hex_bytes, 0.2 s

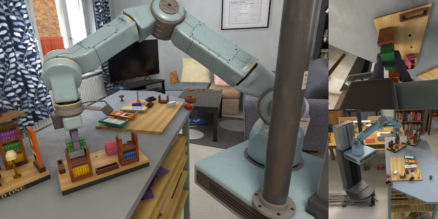R -243 266 531, 1 100 -1, -49 1 87, 22. Camera 393, -1 32 95, 100 4 0

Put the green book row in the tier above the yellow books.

7FF8008C8800800800BFE
